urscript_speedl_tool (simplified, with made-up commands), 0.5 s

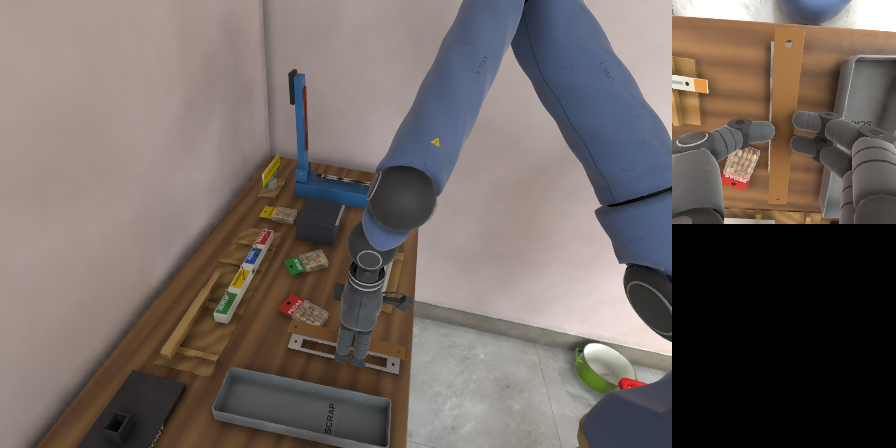R 78 612 401, -1 100 2, -21 2 -98, 18, tips 0 -22 159, 15 19 160, -15 18 160. Base. Camera 679, 4 62 78, 100 -7 0

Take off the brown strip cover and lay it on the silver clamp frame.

speedl(in_tool([0.003, 0.002, 0.089, 0.00, 0.00, 0.00]), a=5)
rq_move(249)
set_thumb([0.000, 0.000, 0.000])
set_index([0.000, 0.000, 0.000])
set_middle([0.000, 0.000, 0.000])
set_base([0.000, 0.000, 0.000])
